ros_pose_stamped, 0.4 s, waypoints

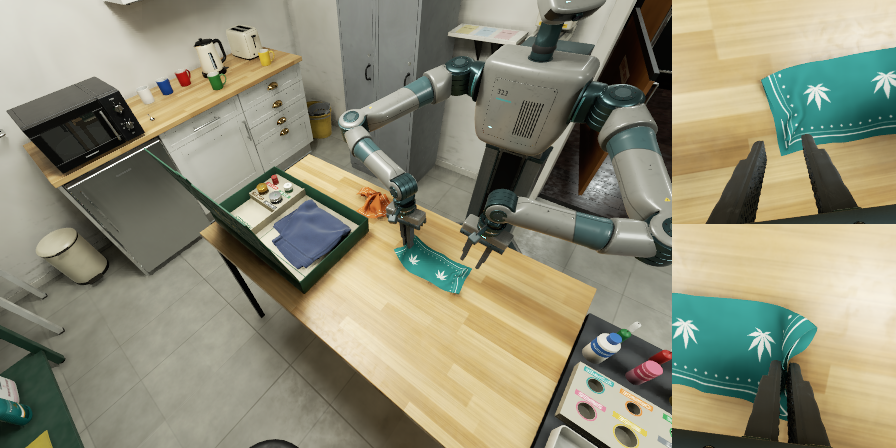R 577 -107 56, 0 14 -99, -1 -99 -14, 8. L 552 110 106, 0 -9 -100, 0 -100 9, 40. Base. Camera 1224 244 978, -45 -50 -74, -66 75 -11
right_pose: {position: {x: 0.5770, y: -0.1066, z: 0.0562}, orientation: {x: -0.998, y: 0.005, z: 0.002, w: 0.069}}
right_gripper: {position: 0.0078}
left_pose: {position: {x: 0.5516, y: 0.1099, z: 0.1062}, orientation: {x: 0.999, y: 0.002, z: 0.002, w: 0.044}}
left_gripper: {position: 0.0399}
base: {forward: 0.0000, left: 0.0000, turn_left: 0.000}

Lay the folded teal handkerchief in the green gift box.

right_pose: {position: {x: 0.5768, y: -0.1043, z: 0.0606}, orientation: {x: -0.998, y: 0.005, z: 0.002, w: 0.069}}
right_gripper: {position: 0.0057}
left_pose: {position: {x: 0.5503, y: 0.1134, z: 0.1106}, orientation: {x: 0.999, y: 0.002, z: -0.001, w: 0.049}}
base: {forward: 0.0000, left: 0.0002, turn_left: 0.000}
